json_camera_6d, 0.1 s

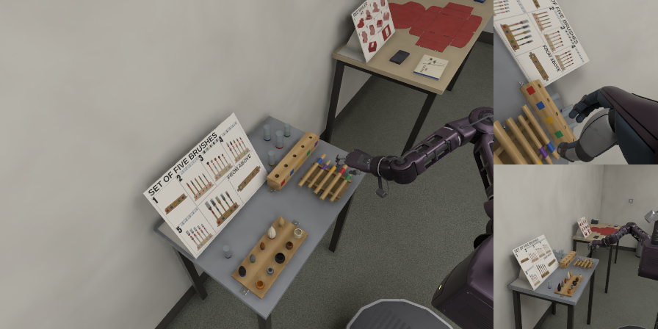R 328 12 1116, -16 21 96, -84 -53 -3, 36, tips 13 14 105, 20 62 105, 5 64 105, -8 33 56, -18 33 50. Base. Camera 1058, -7 -63 -77
{"arm": {"position": [0.328, 0.012, 1.116], "rotation": [-0.510, 0.819, -0.265, -0.845, -0.534, -0.026], "gripper": 0.036, "thumb": [0.013, 0.014, 0.105], "index": [0.020, 0.062, 0.105], "middle": [0.005, 0.064, 0.105], "ring": [-0.008, 0.033, 0.056], "little": [-0.018, 0.033, 0.050]}, "base": [0.000, 0.000, 0.000]}

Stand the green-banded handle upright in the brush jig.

{"arm": {"position": [0.339, 0.017, 1.136], "rotation": [-0.531, 0.790, -0.307, -0.831, -0.556, 0.005], "gripper": 0.026, "thumb": [0.013, 0.019, 0.105], "index": [0.020, 0.057, 0.105], "middle": [0.005, 0.059, 0.105], "ring": [-0.008, 0.033, 0.055], "little": [-0.017, 0.033, 0.050]}, "base": [0.000, 0.000, 0.000]}
